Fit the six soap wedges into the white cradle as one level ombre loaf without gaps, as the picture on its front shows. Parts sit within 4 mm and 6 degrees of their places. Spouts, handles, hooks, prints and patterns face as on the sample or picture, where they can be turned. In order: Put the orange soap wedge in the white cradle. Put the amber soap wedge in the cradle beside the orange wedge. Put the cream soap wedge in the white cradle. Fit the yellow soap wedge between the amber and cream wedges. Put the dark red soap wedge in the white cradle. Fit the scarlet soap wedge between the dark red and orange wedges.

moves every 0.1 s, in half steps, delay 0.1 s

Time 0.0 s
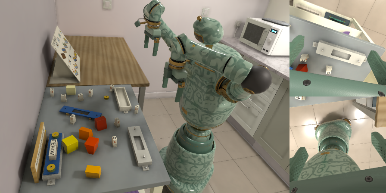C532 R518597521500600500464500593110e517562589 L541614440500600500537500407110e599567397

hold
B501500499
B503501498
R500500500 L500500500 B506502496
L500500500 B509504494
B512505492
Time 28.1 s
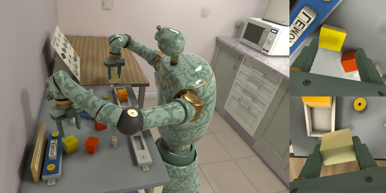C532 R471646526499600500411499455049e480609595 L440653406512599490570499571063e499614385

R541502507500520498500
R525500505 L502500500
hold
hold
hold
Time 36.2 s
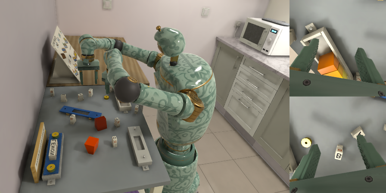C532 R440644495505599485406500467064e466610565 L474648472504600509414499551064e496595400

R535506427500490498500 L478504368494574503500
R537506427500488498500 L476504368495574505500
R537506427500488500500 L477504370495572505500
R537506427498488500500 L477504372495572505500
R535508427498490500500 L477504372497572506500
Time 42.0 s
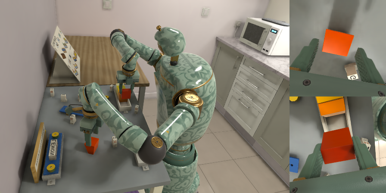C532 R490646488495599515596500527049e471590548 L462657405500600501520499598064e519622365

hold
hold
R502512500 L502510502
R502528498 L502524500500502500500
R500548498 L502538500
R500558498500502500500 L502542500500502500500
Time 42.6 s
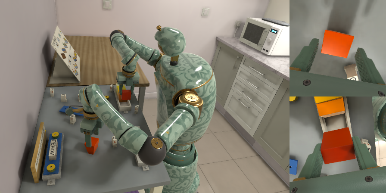C532 R490649488496599515596500527049e470592547 L463659405500600501520499598064e519624365

R500552500 L502530500
R502538502 L502516500
R502528502
R502522500
R502512500
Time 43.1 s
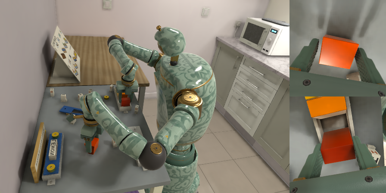C532 R490661488496599515597500526049e467599546 L463666405500600501521499598064e520629364

hold
L500500500
hold
R500506500500500500512 L500500500500500500481
R500504500
hold
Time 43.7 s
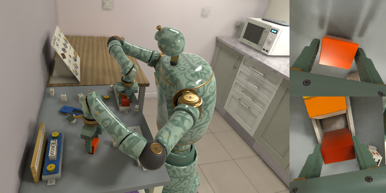C532 R490662488496599515597500525051e467600546 L463666405500600501521499598048e520629364

R502496502
R502492502 L502496500
R502480500 L502484500
R500466500e504488501 L502464502
R496448503 L502436502
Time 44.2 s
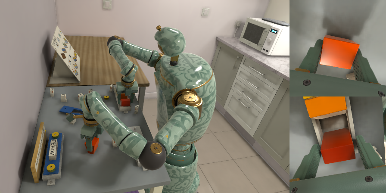C532 R490660488496599515597500526061e467598546 L463665405500600501521499598048e520627364

R487438508500500500504 L503416504
R466442517498500498500 L504420516500494500500
R439454528494500499500 L510436533500484500500
R412470540492500497500 L518456558500466500500
R395480546490500497500 L523472580500448500500
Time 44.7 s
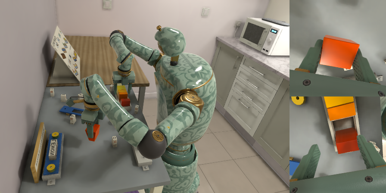C532 R483648491497599513597500526065e470592554 L464648408500600501516499599048e518616366

R389486549488500500500 L529488599500432500500
R388486551488500500500 L535498614500418500500
R392486551490500499500 L538502622502412500500
R403488545492500499500 L537502624502412500500
R426492532 L537502624502410500500
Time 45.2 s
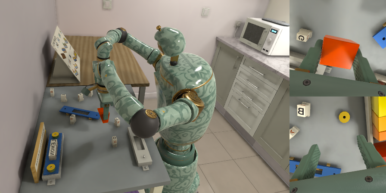C532 R452643505500600502597499526065e473594573 L472645438499600500447500585048e508599379

R454496520498500500500 L537502624502410500500
R479498509 L539502624502410500500
R494498503 L539502624502410500500
L536502622502414502500
L536502616504420501500
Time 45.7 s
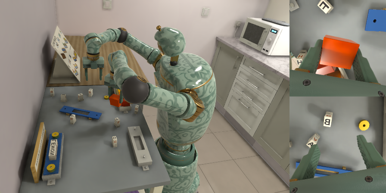C532 R443642508501600500597499526065e473594573 L480646467500600498404500527048e501585399

L532502603504434499500
L526502587502450500500
L519500568502470500500
L514500547
L509498523502496500500
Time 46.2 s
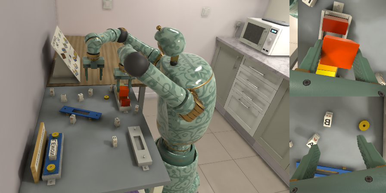C532 R443642509500600500597500526065e473594573 L487647492500600498403499474048e500575423

hold
L500498502
hold
L502502502
L502514502
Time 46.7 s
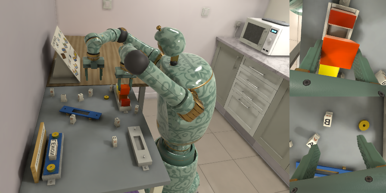C532 R443642508500600500597500526065e473594573 L488647495500600499404500473048e500575426

L500528500500502500500
L500548500
L500562502
L500554502
L500538500
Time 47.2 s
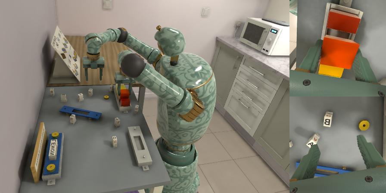C532 R443642508500600500597500526065e473594573 L488657495500600499404500473048e497580427

L502528500
L502522500
L502512500
hold
hold
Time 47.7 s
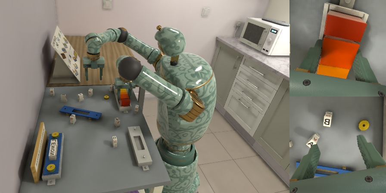C532 R444642508500600500597500526065e473594573 L488663495500600499404499473049e495583428

hold
L500508500502500500512
hold
L500506500
L502500500500500498507
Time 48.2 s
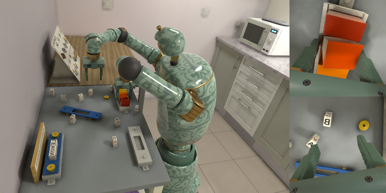C532 R443642508500600500597500526065e473594573 L488663495499600499404499473061e495583428

L504486499
L502464500500500500517
L503440494
L506422485
L511416462
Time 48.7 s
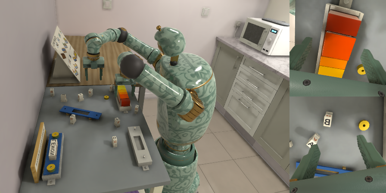C532 R443642509500600500597500526065e473594573 L488652493499600499404499473085e498577425

L515422446
L515444448
L511466462
L506484481
hold
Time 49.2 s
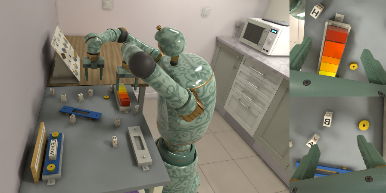C532 R443642508500600500597500526065e473594573 L491640483499600500404499473085e505571414

hold
L502500500
hold
hold
L502500500
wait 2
L500514502500500500479
L499532504
L497562508
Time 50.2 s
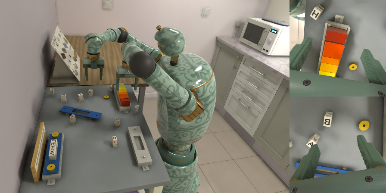C532 R443642508500600500597500526065e473594573 L491642483500600499404499473064e504573414

L498582512
L499586510
L501574506
L502548502
L502524500
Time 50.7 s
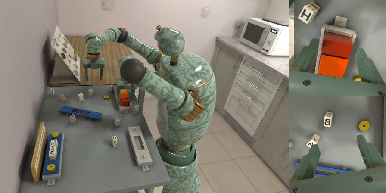C532 R443642508500600500597500526065e473594573 L490660485500600499404499473064e497581418

L502510500
hold
hold
L500498500500500500481
hold
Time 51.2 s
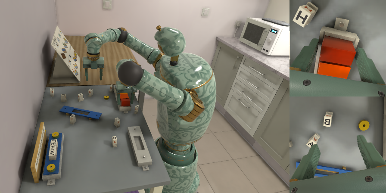C532 R443642508500600500597500526065e473594573 L490663485500600499404499473064e496583418

hold
L502498500
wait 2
L500498502
L501498504
hold
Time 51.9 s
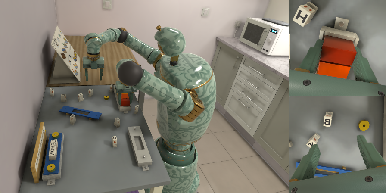C532 R443642508500600500597500526065e473594573 L490663485500600499404499473048e496583419

L500500502
hold
hold
hold
L502498500500500500512
hold
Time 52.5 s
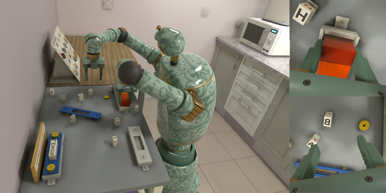C532 R443642508500600500597500526065e473594573 L490663486500600499404499473061e496583419

hold
hold
L500492500500500500507
L502476500
L502454498500500500517
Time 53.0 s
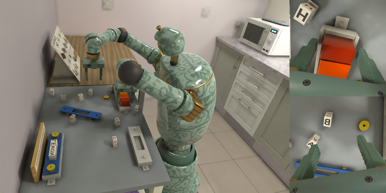C532 R443642508500600500597500526065e473594573 L490662486500600499404500473068e496583419

L503432494
L508416481
L511412462e547454455
L514428456e544462454
L511452462
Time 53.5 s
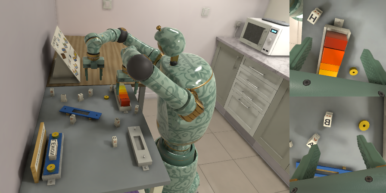C532 R443642508500600500597500526065e473594573 L492641479499600500404499473085e506572410

L507474477
hold
L502498498
hold
hold
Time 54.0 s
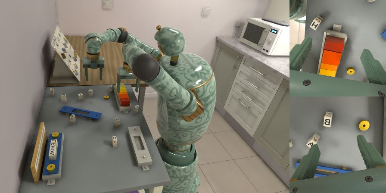C532 R443643508500600500597500526065e473594573 L493638476500600499404500473085e508570407

hold
hold
hold
hold
hold
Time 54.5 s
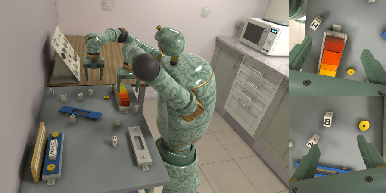C532 R443642508500600500597500526065e473594573 L493638476500600499404500473085e508570407

done
